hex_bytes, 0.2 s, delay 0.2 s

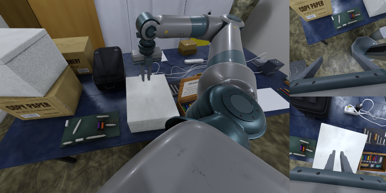R 7 399 445, -1 100 8, 97 -1 23, 20. L -520 336 -139, 0 95 30, 100 0 -1, 128. Base. Head -45 52. Camera 1449, 0 79 62, 100 0 0

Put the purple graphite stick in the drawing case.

79E55591980081E810D727FC7FD800800800800000800800800800800
